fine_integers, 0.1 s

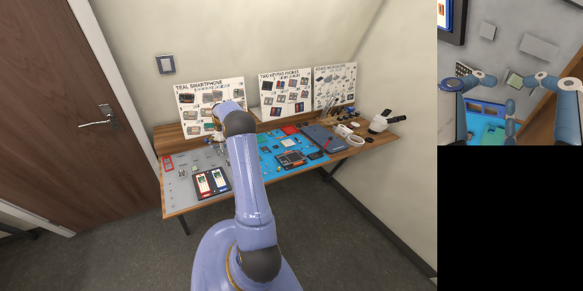R 592 -82 32, -8 0 -100, 99 -15 -8, 47, tips 0 -32 133, 27 16 132, -27 16 133. Base. Camera 18 124 648, 68 -23 -69, -32 -95 0
59206,-8220,3171,-23456,-20125,899,4691,0,-3182,13275,2679,1555,13236,-2726,1591,13267,0,0,0

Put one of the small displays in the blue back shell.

59130,-8200,2255,-23008,-19752,1537,4704,0,-3177,13276,2692,1554,13228,-2773,1553,13261,0,3,0
